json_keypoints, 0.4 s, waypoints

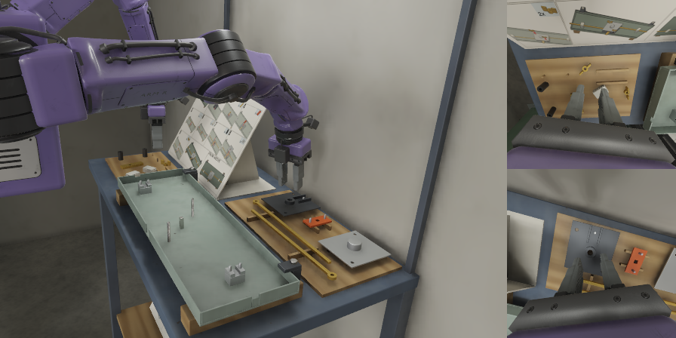R 655 -8 87, 18 8 -98, 43 -90 1, 34. L 435 406 92, 0 -1 -100, -23 -97 1, 29. Base. Camera 92 -778 483, 47 80 -36, 87 -49 5
{"right": {"points": [633.6, -16.8, 204.7, 643.2, 16.9, 86.8, 666.3, -32.0, 87.1]}, "left": {"points": [435.3, 406.7, 212.2, 429.2, 381.9, 92.4, 440.7, 429.5, 92.0]}, "base": [0.0, 0.0, 0.000]}

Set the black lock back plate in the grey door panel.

{"right": {"points": [636.4, -14.2, 204.3, 648.2, 20.1, 86.7, 669.6, -29.7, 86.8]}, "left": {"points": [406.5, 455.7, 190.8, 410.3, 431.7, 70.7, 402.0, 480.0, 70.8]}}
